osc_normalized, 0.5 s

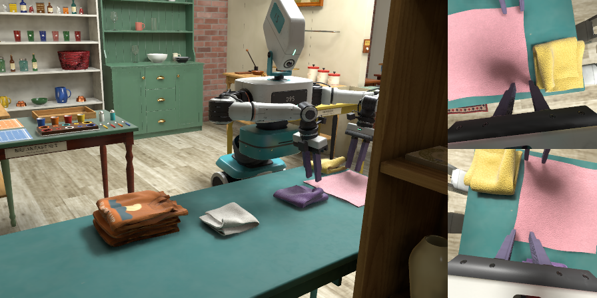R 417 -110 812, 0 24 -97, 100 0 0, 36. L 422 108 813, 0 -24 -97, -100 0 0, 36. Base. Camera 1424 -1207 1350, -79 54 -29, 56 83 2

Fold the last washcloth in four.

[0.406, -0.017, 0.153, 0.019, 0.025, 0.000, 0.44, 0.398, -0.010, 0.151, -0.013, 0.013, -0.001, 0.44, 0.000, 0.000, 0.000]
